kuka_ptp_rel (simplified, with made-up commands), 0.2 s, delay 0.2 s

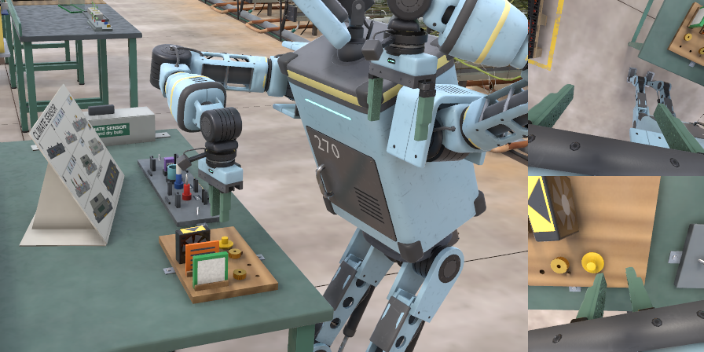R joints 120 25 -102 118 -88 80 -93, 383 -67 81, 0 -1 -100, 9 -100 1, 28. L joints 30 118 35 116 -44 110 -138, 281 368 403, 0 0 -100, 0 -100 0, 110. Torso joints 438. Base. Camera 1077 1249 754, -49 -79 -36, -86 51 4

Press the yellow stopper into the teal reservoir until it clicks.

R: PTP_REL {A1 -0.49, A2 -1.22, A3 -0.06, A4 -1.17, A5 -0.31, A6 -0.12, A7 0.12}
